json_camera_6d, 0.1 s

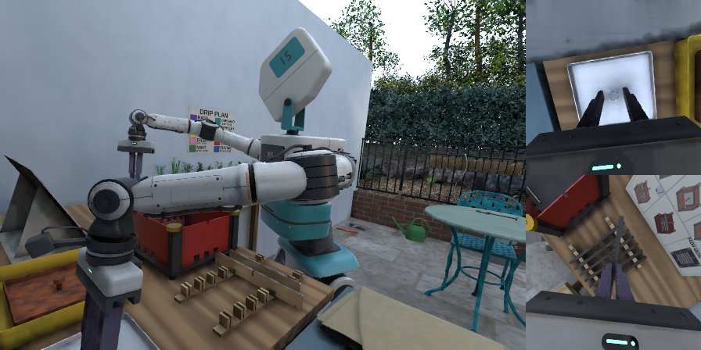R -522 25 1052, -6 100 1, -99 -6 -11, 10. L -259 290 398, -16 99 3, -76 -14 63, 45. Base. Camera 387, 7 -99 -14
{"right": {"position": [-0.522, 0.025, 1.052], "rotation": [0.109, 0.011, -0.994, -0.992, -0.058, -0.109], "gripper": 0.010}, "left": {"position": [-0.259, 0.290, 0.398], "rotation": [-0.631, -0.075, -0.772, -0.759, -0.144, 0.635], "gripper": 0.045}, "base": [0.000, 0.000, 0.000]}

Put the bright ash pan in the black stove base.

{"right": {"position": [-0.522, 0.025, 1.052], "rotation": [0.111, 0.011, -0.994, -0.992, -0.057, -0.112], "gripper": 0.000}, "left": {"position": [-0.258, 0.291, 0.398], "rotation": [-0.632, -0.074, -0.772, -0.759, -0.145, 0.635], "gripper": 0.005}, "base": [0.000, 0.000, 0.000]}
